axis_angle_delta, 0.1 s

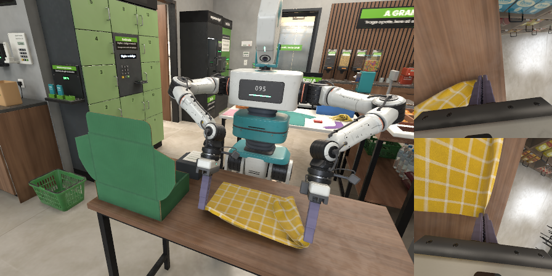R 604 -68 54, 37 1 -93, 93 9 37, 2. L 599 274 55, 37 0 -93, 93 2 37, 2. Base. Camera 1186 205 558, -85 -38 -36, -42 91 2

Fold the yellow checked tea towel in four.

right position: 1.0 0.0 -1.2; rotation: 0.01 -1.00 0.00 2.1; gripper: 0.2
left position: 1.0 0.1 -1.2; rotation: 0.01 -1.00 0.00 2.1; gripper: 0.2
base: 0.0 0.0 0.0
